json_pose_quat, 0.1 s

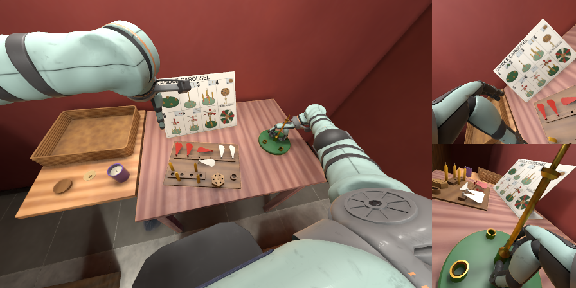R 462 -511 29, -25 32 -91, 77 63 1, 14, tips 14 21 91, 14 58 91, 5 37 62. L 468 -2 335, 0 0 -100, -100 0 0, 81, tips 13 10 103, 18 -89 104, 3 -90 105. Camera 131 -30 606, 55 -24 -80, -35 -94 4
{"right": {"position": [0.462, -0.511, 0.029], "rotation": [0.187, -0.417, -0.884, -0.094], "gripper": 0.014, "thumb": [0.014, 0.021, 0.091], "index": [0.014, 0.058, 0.091], "middle": [0.005, 0.037, 0.062]}, "left": {"position": [0.468, -0.002, 0.335], "rotation": [0.000, -0.707, 0.707, 0.001], "gripper": 0.081, "thumb": [0.013, 0.010, 0.103], "index": [0.018, -0.089, 0.104], "middle": [0.003, -0.090, 0.105]}}

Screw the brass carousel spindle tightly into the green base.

{"right": {"position": [0.462, -0.511, 0.030], "rotation": [0.188, -0.414, -0.886, -0.089], "gripper": 0.015, "thumb": [0.015, 0.020, 0.091], "index": [0.014, 0.059, 0.092], "middle": [0.005, 0.036, 0.062]}, "left": {"position": [0.467, -0.002, 0.335]}}
